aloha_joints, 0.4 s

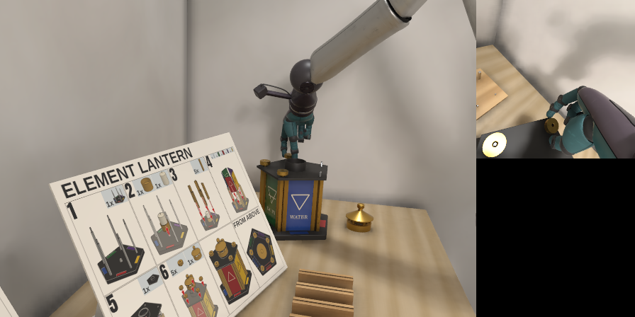R joints 19 35 -7 93 -44 38 85, 533 -308 967, -1 0 -100, 21 -98 0, 12, tips 4 27 125, 27 64 126, 7 44 70, -10 42 62, -21 40 56. Torso joints 683. Base. Camera 432 821 1255, 20 -94 -26, -98 -21 3
[0.336, 0.608, -0.129, 1.615, -0.762, 0.658, 1.486, 0.13, 0.004, 0.027, 0.125, 0.027, 0.064, 0.126, 0.007, 0.044, 0.070, -0.010, 0.042, 0.062, -0.021, 0.040, 0.056, 0.683, 0.000, 0.000, 0.000]

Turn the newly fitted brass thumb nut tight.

[0.336, 0.608, -0.129, 1.615, -0.762, 0.658, 1.486, 0.00, 0.008, 0.042, 0.123, 0.025, 0.048, 0.123, 0.007, 0.044, 0.069, -0.010, 0.042, 0.062, -0.021, 0.040, 0.056, 0.683, 0.000, 0.000, 0.000]
